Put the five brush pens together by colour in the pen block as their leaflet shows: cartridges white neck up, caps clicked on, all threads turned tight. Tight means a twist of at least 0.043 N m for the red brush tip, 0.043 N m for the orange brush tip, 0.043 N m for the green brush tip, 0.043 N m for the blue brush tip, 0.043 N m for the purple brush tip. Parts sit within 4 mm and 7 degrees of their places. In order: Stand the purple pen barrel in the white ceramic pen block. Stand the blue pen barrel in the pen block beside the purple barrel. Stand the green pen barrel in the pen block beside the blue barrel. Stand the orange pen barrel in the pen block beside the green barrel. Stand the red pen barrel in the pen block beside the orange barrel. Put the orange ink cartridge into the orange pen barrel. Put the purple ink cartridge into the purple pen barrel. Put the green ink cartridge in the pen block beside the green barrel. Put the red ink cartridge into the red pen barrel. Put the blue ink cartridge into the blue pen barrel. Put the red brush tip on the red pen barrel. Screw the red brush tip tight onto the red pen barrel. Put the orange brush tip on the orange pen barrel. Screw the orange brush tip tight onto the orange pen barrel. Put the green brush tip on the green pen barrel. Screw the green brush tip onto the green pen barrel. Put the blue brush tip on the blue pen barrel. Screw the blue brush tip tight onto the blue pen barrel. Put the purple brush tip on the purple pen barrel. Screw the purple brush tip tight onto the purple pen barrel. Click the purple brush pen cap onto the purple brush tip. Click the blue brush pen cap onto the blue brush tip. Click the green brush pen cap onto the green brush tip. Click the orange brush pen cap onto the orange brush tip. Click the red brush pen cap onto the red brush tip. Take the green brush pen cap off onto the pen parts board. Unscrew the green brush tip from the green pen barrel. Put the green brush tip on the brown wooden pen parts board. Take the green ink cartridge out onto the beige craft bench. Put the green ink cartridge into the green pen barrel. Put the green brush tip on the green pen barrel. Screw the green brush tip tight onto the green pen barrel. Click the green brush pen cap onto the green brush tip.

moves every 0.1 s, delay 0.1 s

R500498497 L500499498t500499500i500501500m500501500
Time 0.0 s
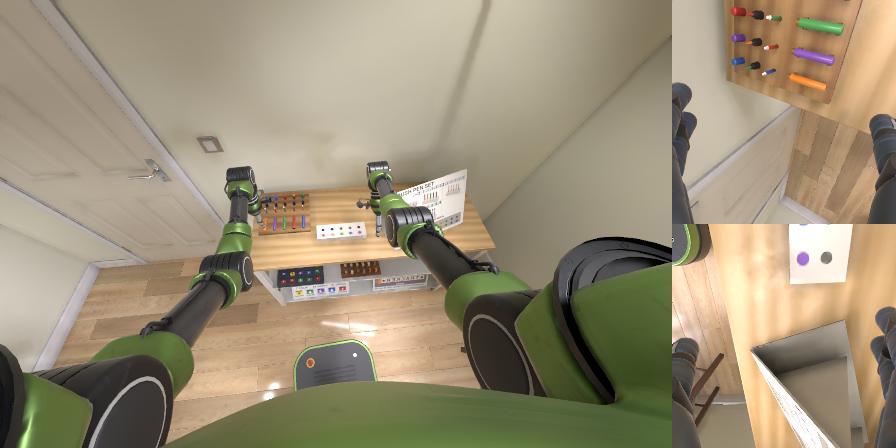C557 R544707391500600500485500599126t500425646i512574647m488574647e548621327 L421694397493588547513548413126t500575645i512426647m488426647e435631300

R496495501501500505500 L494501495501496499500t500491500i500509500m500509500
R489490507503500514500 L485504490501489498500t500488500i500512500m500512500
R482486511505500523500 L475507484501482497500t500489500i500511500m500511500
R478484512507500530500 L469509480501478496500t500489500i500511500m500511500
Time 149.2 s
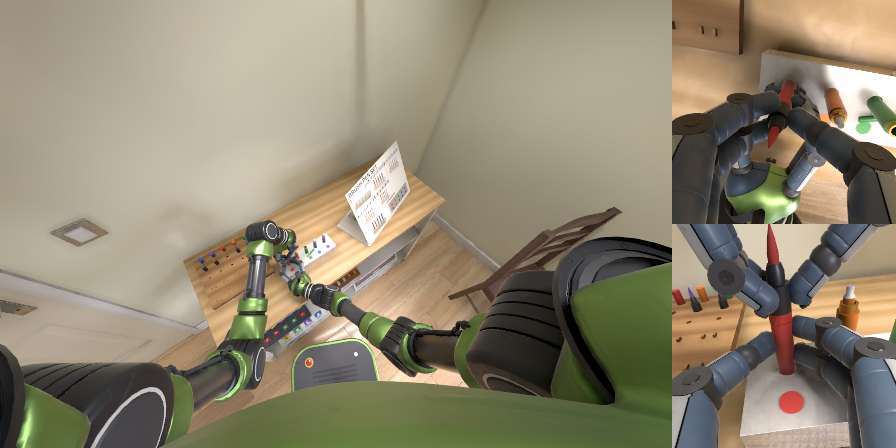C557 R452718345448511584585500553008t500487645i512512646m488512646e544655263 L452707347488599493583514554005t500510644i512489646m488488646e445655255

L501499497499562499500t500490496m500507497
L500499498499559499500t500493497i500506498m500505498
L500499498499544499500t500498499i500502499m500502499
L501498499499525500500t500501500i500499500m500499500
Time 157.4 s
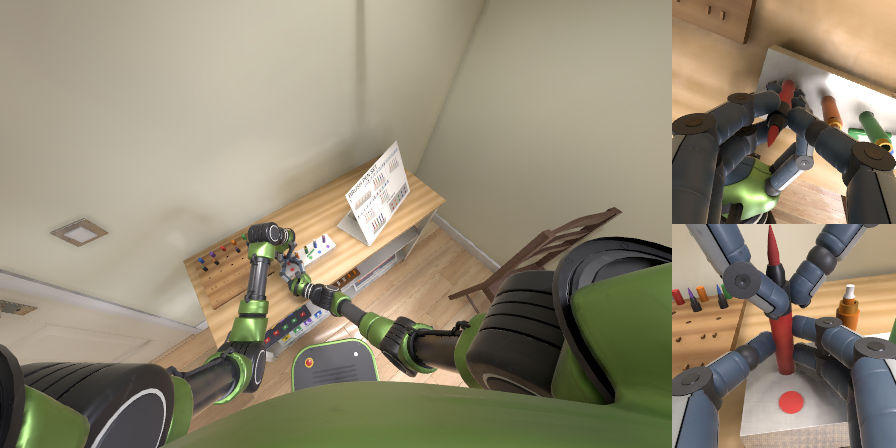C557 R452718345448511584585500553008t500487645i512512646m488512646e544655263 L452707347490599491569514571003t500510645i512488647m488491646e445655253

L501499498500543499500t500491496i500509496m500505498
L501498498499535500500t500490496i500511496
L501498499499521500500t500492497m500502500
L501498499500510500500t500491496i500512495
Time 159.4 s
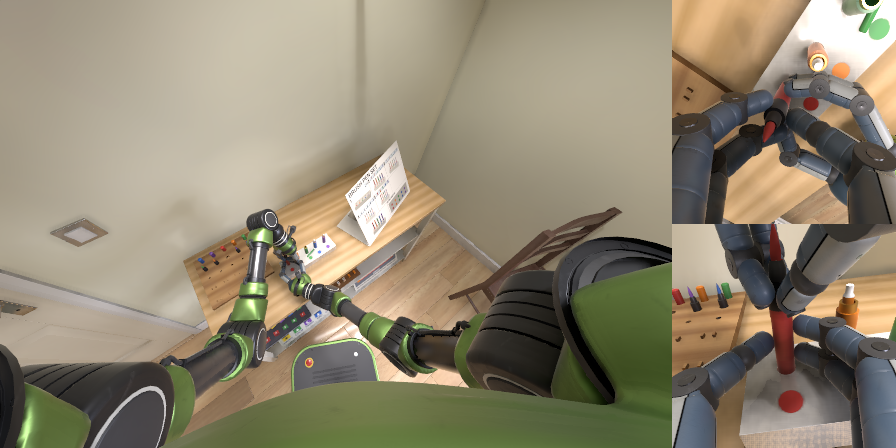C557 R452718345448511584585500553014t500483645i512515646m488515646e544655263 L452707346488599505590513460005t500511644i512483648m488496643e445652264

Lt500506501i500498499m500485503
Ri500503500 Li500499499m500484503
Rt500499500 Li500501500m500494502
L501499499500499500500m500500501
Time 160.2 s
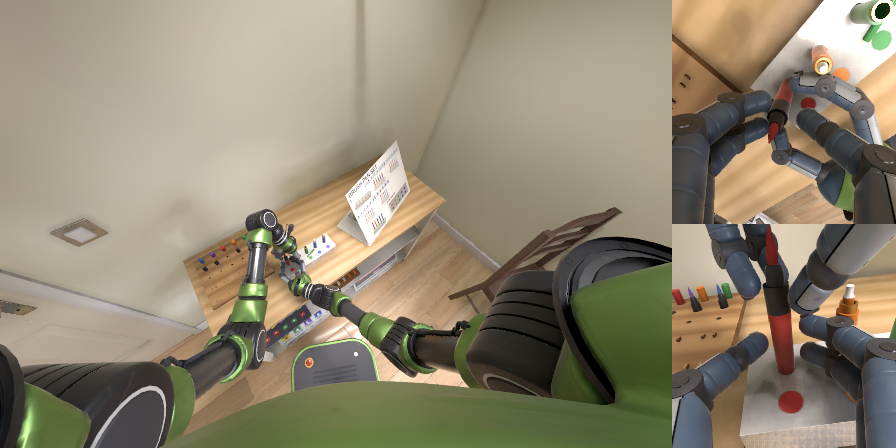C557 R452718345448511584585500553023t500480645i512519646m488519646e544655263 L452706346487599503596513475019t500518645i512482647m488482647e444653263

R524497488500496500500 L500484499501479500500i500497500
R532497498501493501500 L500478498t500503500
R532499509501494501500 L493473499500496500500
R526500514 L482472501500496500500
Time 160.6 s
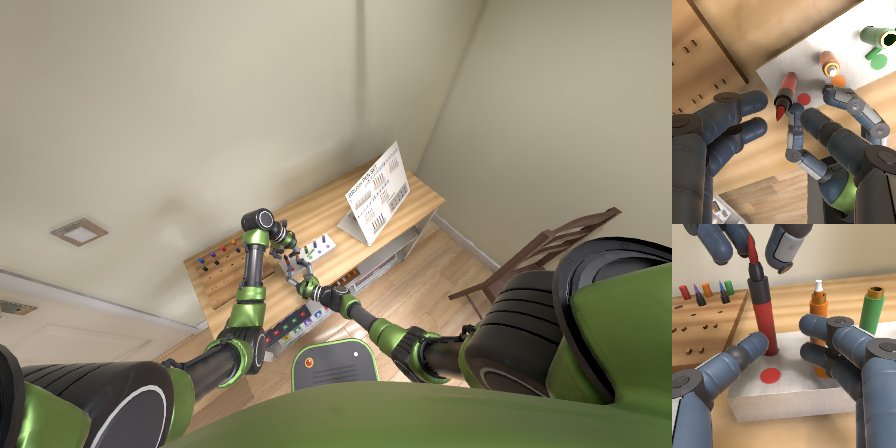C556 R461717342443511581582500557023t500479645i512519646m488519646e551656258 L452699346487599500599513498024t500521646i512480647m488480647e444653261

R515500512500499500500 L465481502500491500500
L450492502500485499500
L441502501501478499500
L437508502501473499500
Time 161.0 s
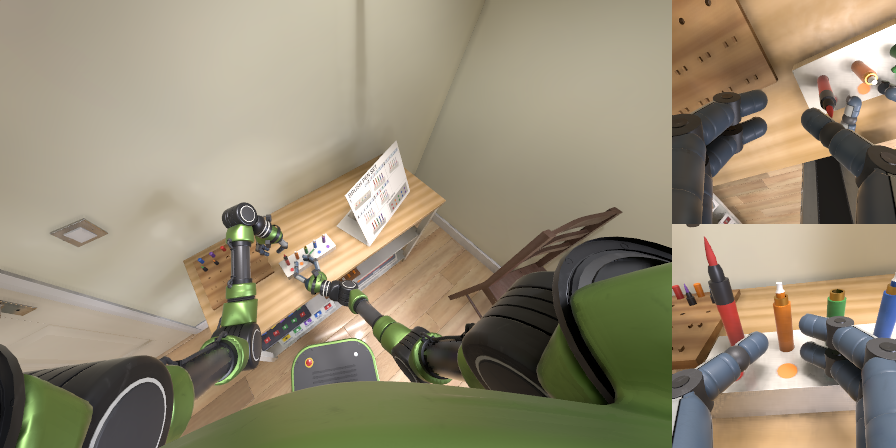C557 R466717346441511580581500559023t500479645i512519646m488519646e552656257 L438694347488599498599512511025t500522645i512479647m488480647e442653262

L437511502501469500500
L438512502501467500500
L440513502501465500500
L441514502502465500500
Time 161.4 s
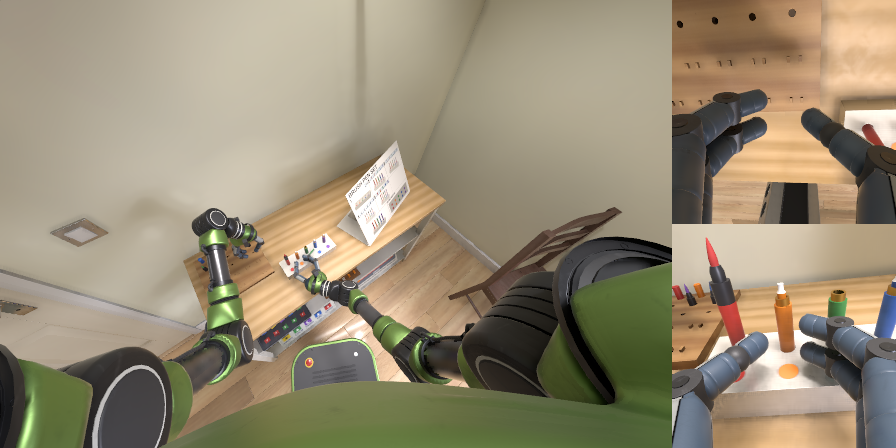C557 R466717346441511580581500559023t500479645i512519646m488519646e552656258 L416698348491599495587511548025t500522645i512479647m488480647e436653263

L441515503502465500500
L440515502502465500500
L440516502501466500500
L441516502501469500500
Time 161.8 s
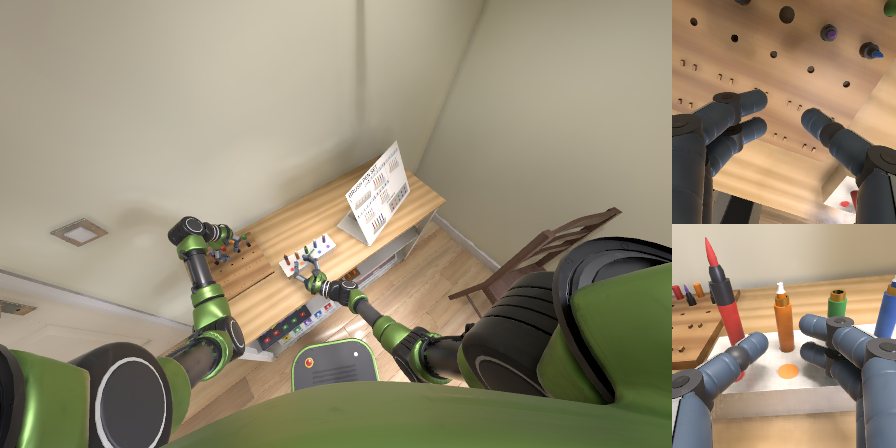C557 R466717346441511580581500559023t500479645i512519646m488519646e552656258 L394703349495600493558509581025t500522645i512479647m488480647e431651264

R501500499 L446517502501475501500
L454517502501481501500
L468520501501486501500
L481520501501491501500
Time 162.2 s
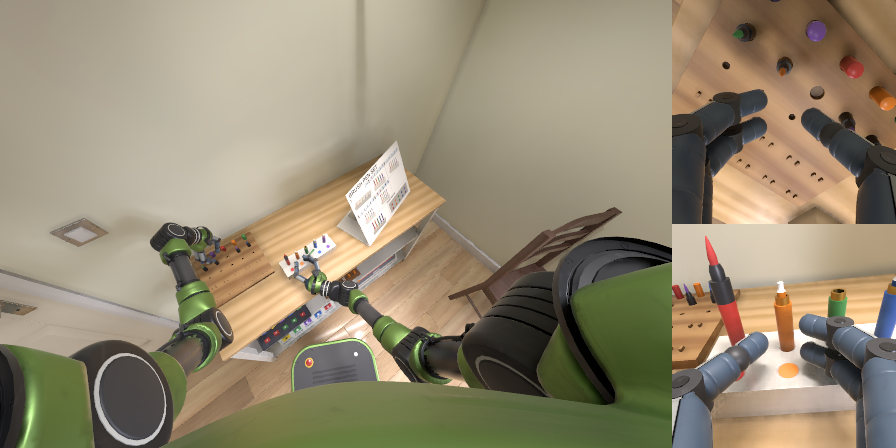C557 R466717346441511580581500559023t500479645i512519646m488519646e552656258 L377709350498600492533508594025t500522645i512479647m488480647e423648268

L492515499501495501500
L498506500
hold
hold
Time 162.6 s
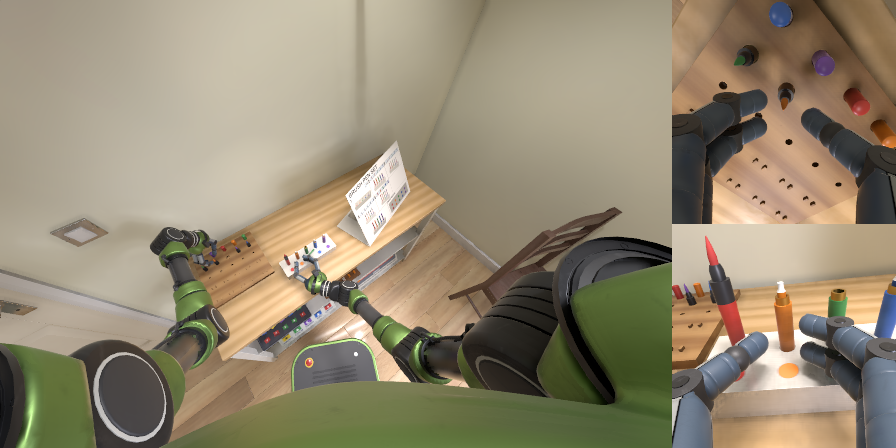C557 R466717346441511580581500559023t500479645i512519646m488519646e552656258 L371715350498600493525507597025t500522645i512479647m488480647e421647270

hold
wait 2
R497499505 L501508500
R494500510 L501518500
R491500514 L501524500499500500500
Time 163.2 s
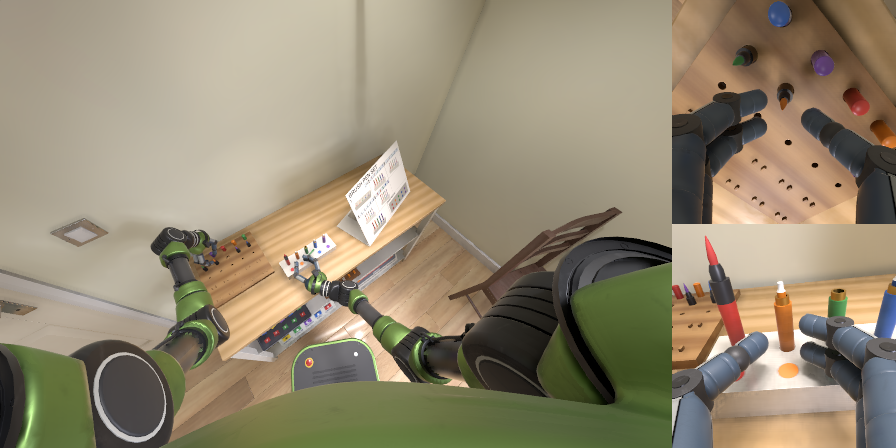C557 R466717346441511580581500559023t500479645i512519646m488519646e552656258 L371716351498600493525507597025t500522645i512479647m488480647e421647270

R491501513 L501524500
R492501510 L501519499
R495500507t500504500i500497500m500497500 L501514499t500496500i500505500m500505500
Ri500496500m500496500 Lt500495500m500506500
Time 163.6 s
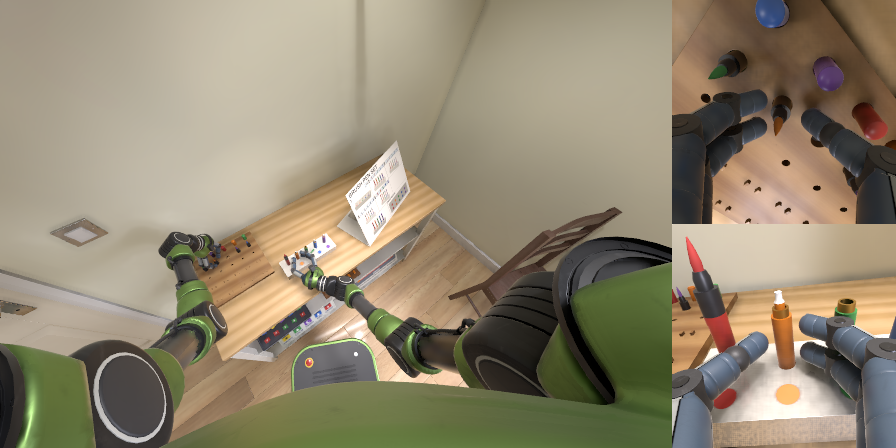C557 R462718351441511580581500559023t500479645i512519646m488519646e548655263 L372725351498600492525509597025t500522645i512479647m488480647e419646271

Rt500505500 L501502499i500505500m500506500
R501500499t500505500i500496500m500496500 Lt500496501i500505500m500506500
Rt500505500i500496500m500496500 Lt500496501i500505500m500506500
Rt500505500i500496500m500496500 Lt500495500i500505500m500506500
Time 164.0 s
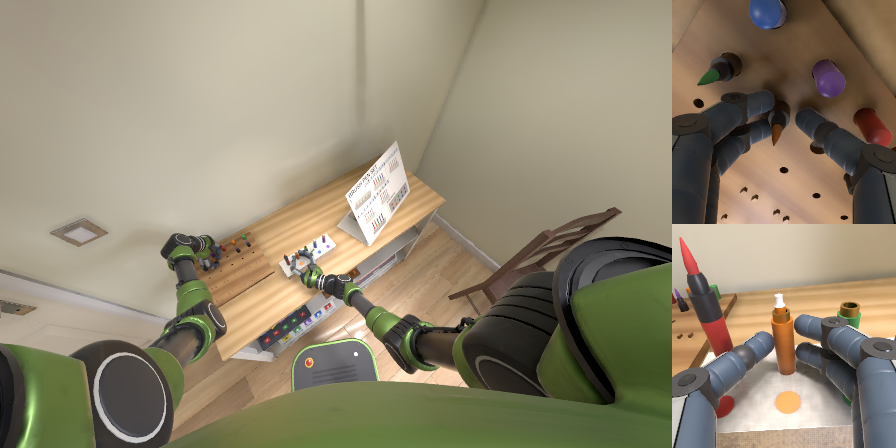C557 R461718352441511580581500559014t500485645i512516646m488515646e547655265 L371726351498600492524508597014t500517645i512485647m488486647e419646272

Rt500504498i500498499m500498499 Lt500494500i500506500m500501500
Rt500513494i500490496m500490496 Lt500494500i500506500m500500499
Rt500522488i500483492m500483492 Lt500497499i500502499m500505498
Rt500524487i500480491m500481491 Lt500493496i500505497m500510496
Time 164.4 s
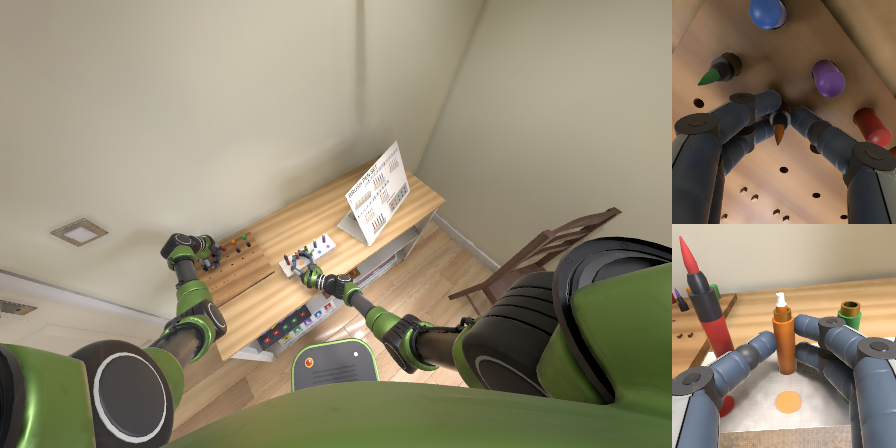C557 R461718352441511580581500559010t500487645i512514646m488514646e547655265 L371726351498600493524508597007t500513646i512489648m488488648e419646272

Rm500480491 Lt500489494i500509495m500514495
Rt500522488 Lt500488494i500510495
L501499498i500509496
L501491498
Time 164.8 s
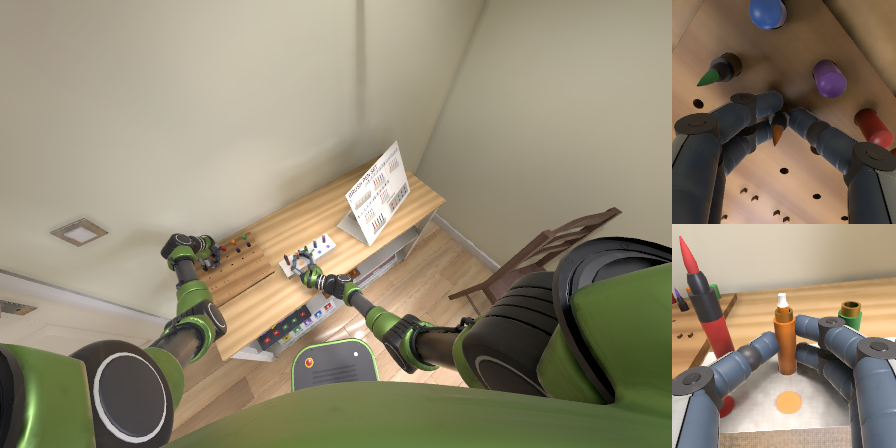C557 R461718352441511580581500559008t500489644i512514646m488513646e547655265 L371727351498600492524508597003t500511645i512491646m488490647e419646272

L501481499
L502469500
L506460500
L518455500500501500500
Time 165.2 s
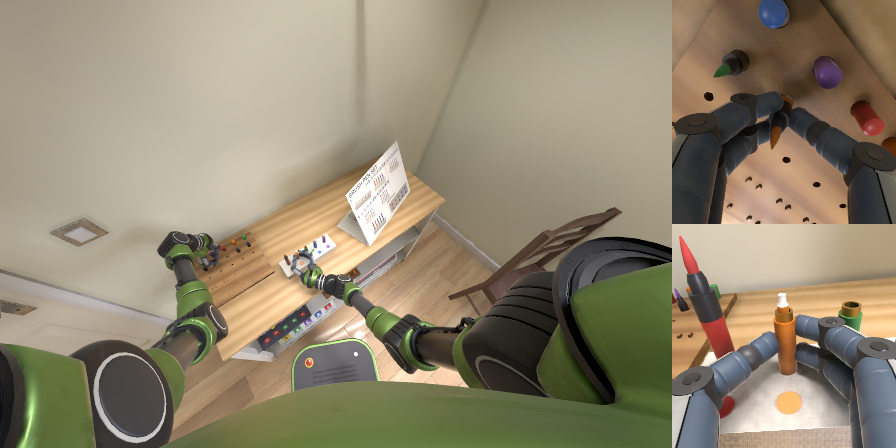C557 R461718352441511580581500559008t500489644i512514646m488514646e547655265 L372721351498600492524508597003t500511644i512491646m488491647e420647271

L532453500500502500500
L547458501499503500500
L559465502499504500500
L566473503498505500500
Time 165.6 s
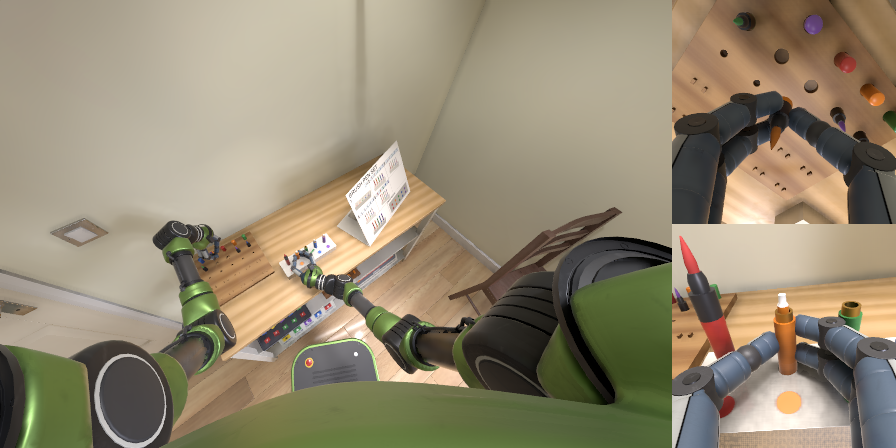C557 R461718352441511580581500559008t500489644i512514646m488514646e547655265 L381705351497600493526508596003t500511644i512491646m488491647e426650267

L569478502498505501500
L570481502498506501500
L571484502499506500500
L571486502499505500500
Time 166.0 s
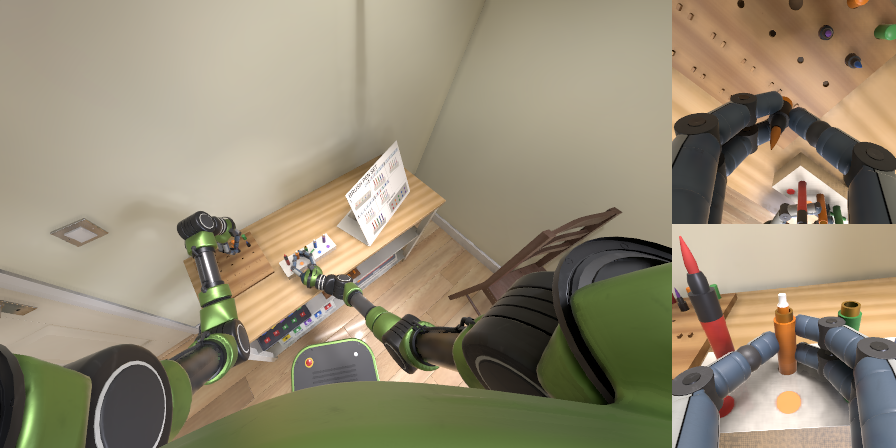C557 R461718352441511580581500559008t500489644i512514646m488513646e547655265 L405696352495599491533510594003t500511644i512491646m488491647e435652262

Rt500521489i500480491 L571489502499504500500
L571493502
L571497503500502499500
L568503502
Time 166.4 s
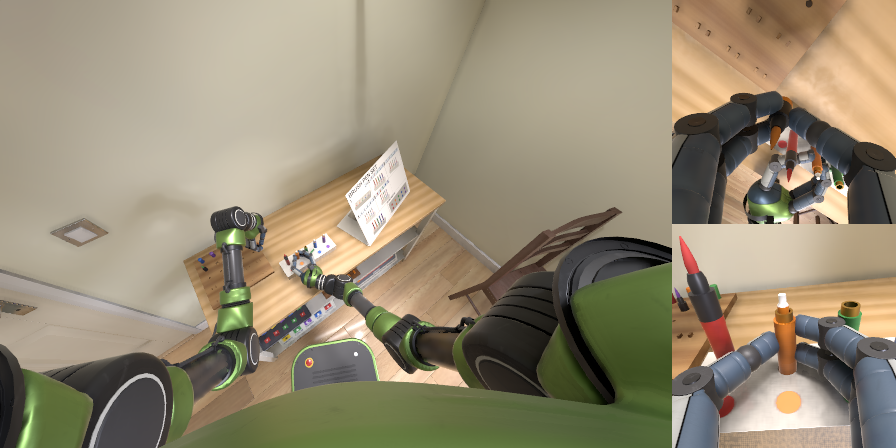C557 R461718352441511580581500559008t500489644i512514646m488513646e547655265 L431692353494599490538512592003t500511644i512491646m488491647e441654259

L562509502500501499500
L552515501
L540518501
L526519500
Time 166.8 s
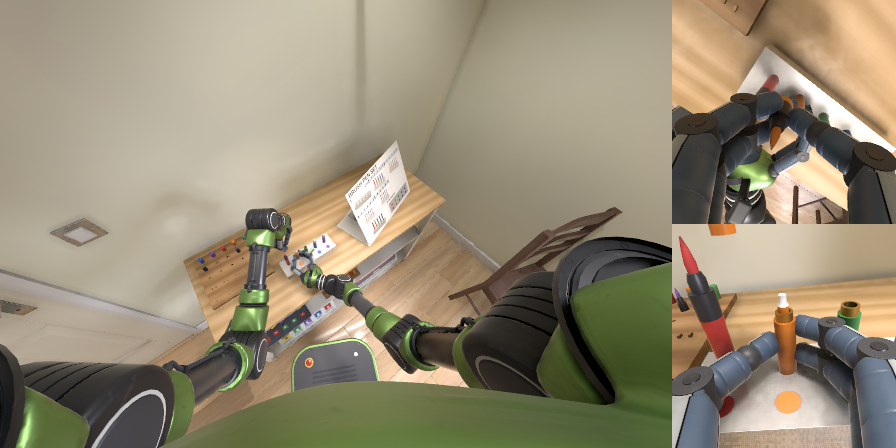C557 R461718352441511580581500559008t500489644i512514646m488513646e546655265 L454695354494599490539512591003t500511644i512491646m488491647e446654259

L513518499
L505512499
hold
hold
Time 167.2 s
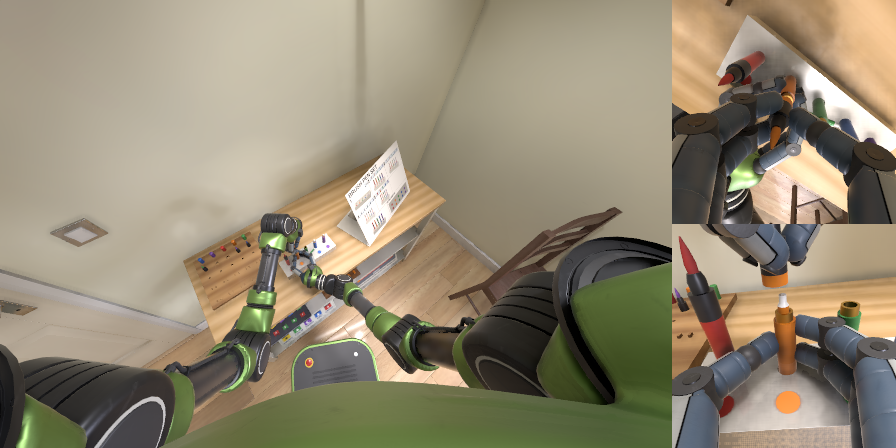C557 R461718352441511580581501559008t500489644i512514646m488513646e546655265 L460702354495599490539512591003t500511644i512491646m488491647e447654259

hold
L502501500498500498500
L503503500496499497500
L503505500
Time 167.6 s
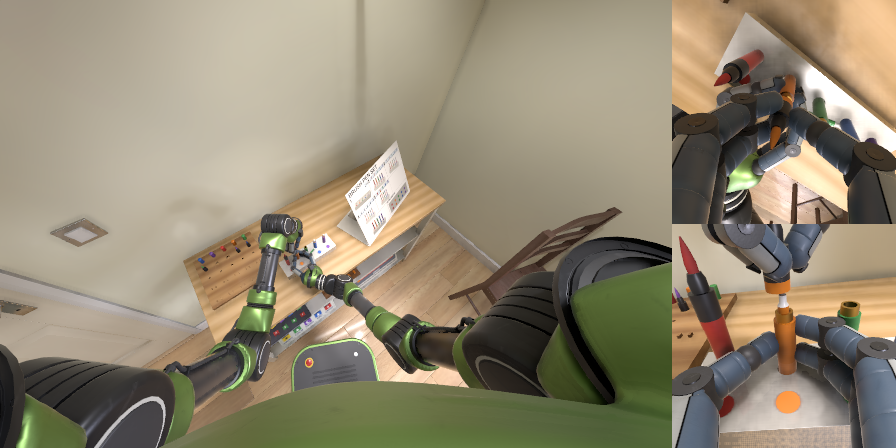C557 R461718352441511580581500559008t500489644i512514646m488513646e546655265 L461702355496599488539512591003t500511644i512491646m488491647e447654259

L501507499
Rt500520490i500479490m500480490 L501506499
L501505499500501500500
L501504499500508500500
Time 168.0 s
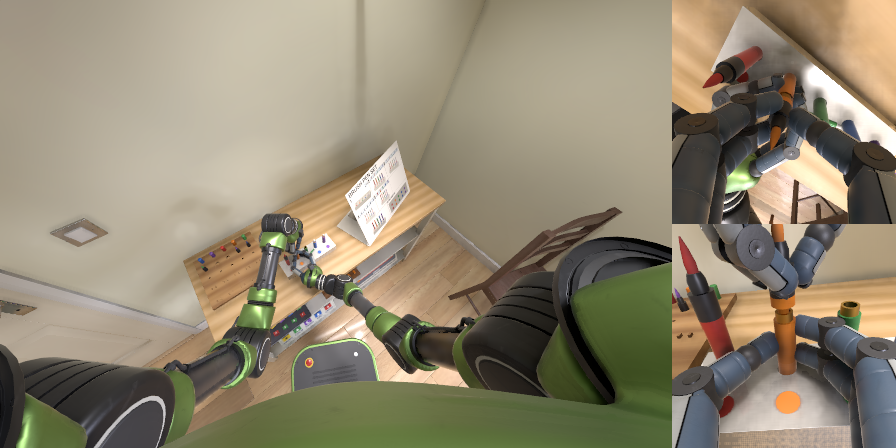C557 R461718352441511580581500559008t500489644i512514646m488513646e546655265 L461705355497599486538514591003t500511644i512491646m488491647e447653260

L501503499499516500500
L501502499499528499500
L501501499499538499500
L501501499499544499500
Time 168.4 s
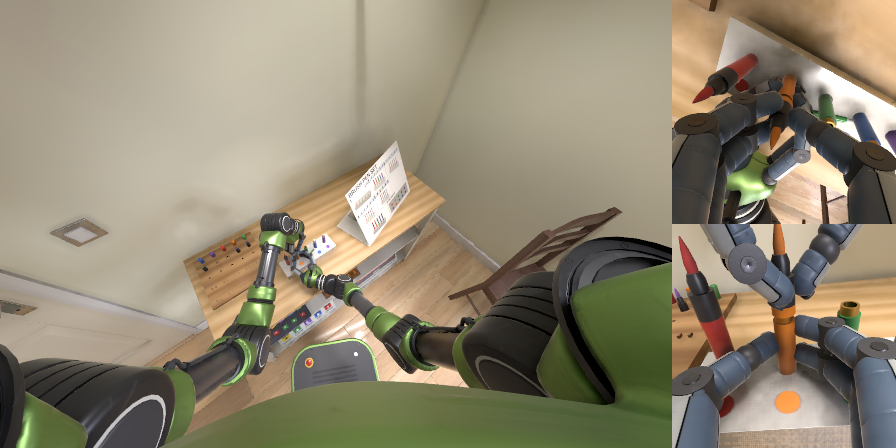C557 R461718352441511580581500559008t500489644i512514646m488513646e546655265 L462706354494599486559515579003t500511644i512491646m488491647e447653262

L502501498499546499500
L502500498498546499500
L501500498498546499500
L501499498498546499500
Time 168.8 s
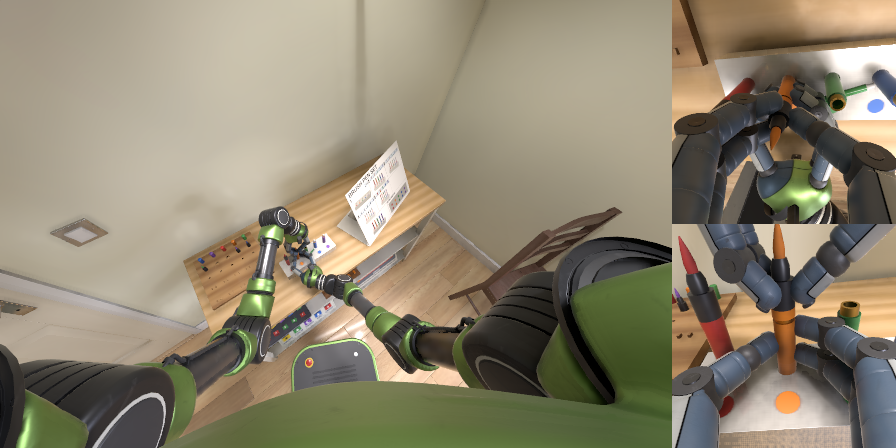C557 R461718352441511580581500559008t500489644i512514646m488513646e546655265 L462706354488599489593515534003t500511644i512490646m488491647e447652267

L501500498499546499500
L501500498499546499500
L500500497498545499500
L500499498498537499500
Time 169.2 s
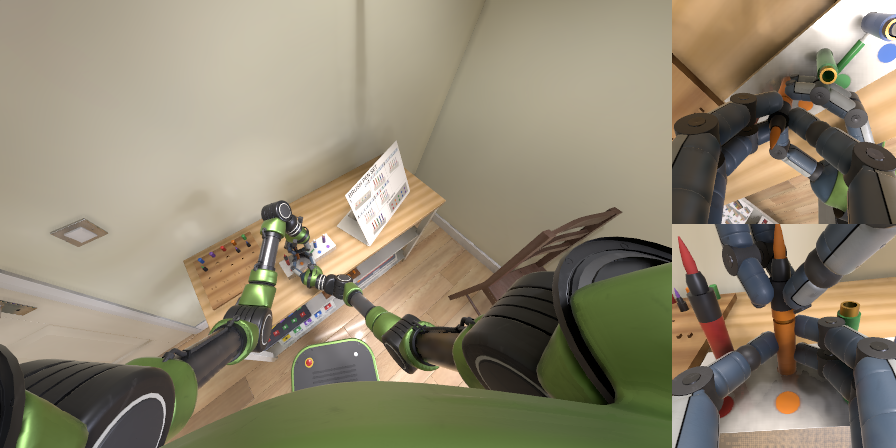C557 R461718352441511580581500559008t500489644i512514646m488513646e546655265 L462706354484599496596514477002t500511644i512490646m488492647e447650273

L500499498498528500500
L500499499499516500500
hold
hold
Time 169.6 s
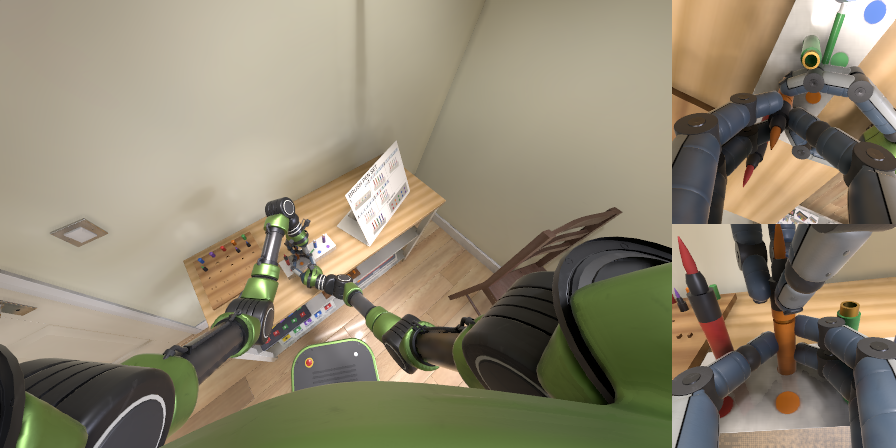C557 R461718352441511580581501559008t500489644i512514646m488513646e546655265 L462706353484599500584513447002t500511644i512490646m488492647e448648276

hold
L500499499503498499500t500492497i500507497m500508497
L499499499505496497500t500497499i500502499m500503499
L499499499505495497500t500501500i500499500m500499500
L499499500503491499500t500502500i500498500m500498500
